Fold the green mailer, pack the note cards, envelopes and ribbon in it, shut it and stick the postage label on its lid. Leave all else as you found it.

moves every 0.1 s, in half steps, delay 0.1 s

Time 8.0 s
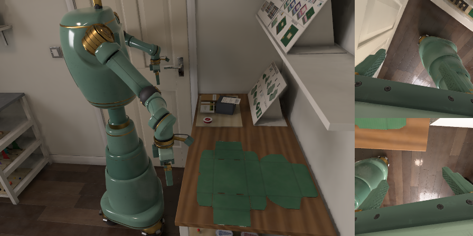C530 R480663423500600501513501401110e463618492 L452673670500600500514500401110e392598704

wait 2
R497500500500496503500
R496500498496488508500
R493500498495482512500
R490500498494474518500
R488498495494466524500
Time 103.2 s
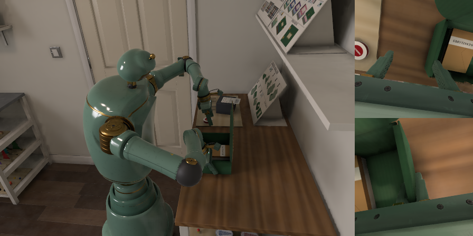C530 R531711473547588493485500401009e499648406 L534685549525597496486500401080e501628621

L497512618503500510500
L499514616505500512500
L499512608503500513500
L498510585503500510500
L498508559504500507500
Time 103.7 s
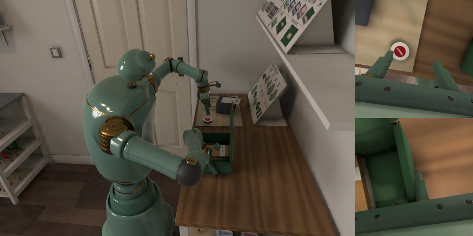C530 R531712473547588493485500401009e499648406 L533687581517598497485499401080e476633636

L499504530
L501500510501498502500
hold
hold
L499518498
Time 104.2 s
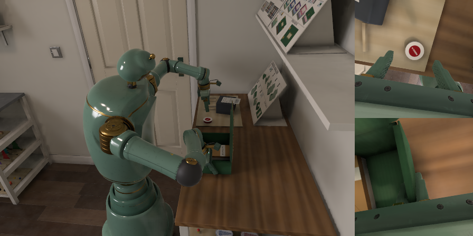C530 R531712473547588493485500401009e499648406 L533688589514599498486500401080e472634638

L497540497
L496560495
L496572495
L497568497
L497556497
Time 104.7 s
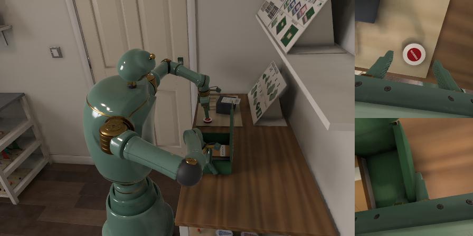C530 R531712473547588493485500401009e499648406 L533701588514599499486501401080e473636637

L499538498
L500524500
L500512500
hold
hold
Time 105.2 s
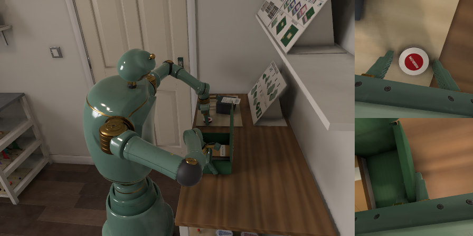C530 R531712473547588493485500401009e499648406 L533711588514599499486501401080e475637637

L498498501500500500463
hold
hold
hold
hold
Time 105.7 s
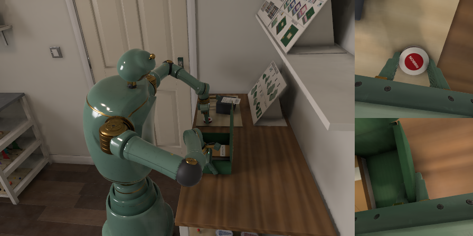C530 R531712473547588493485500401009e499648406 L532711588514599499486501401054e474637637

hold
L499498498
L499490498
L500476500
L500456500
L500438500
L500426500
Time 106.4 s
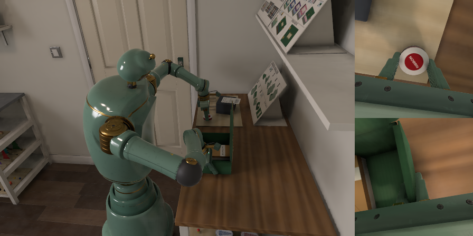C530 R531711473547588493485500401009e499648406 L532703588514599498486500401054e473637637

L500420500
L500434500
L500456500
L502476499
hold
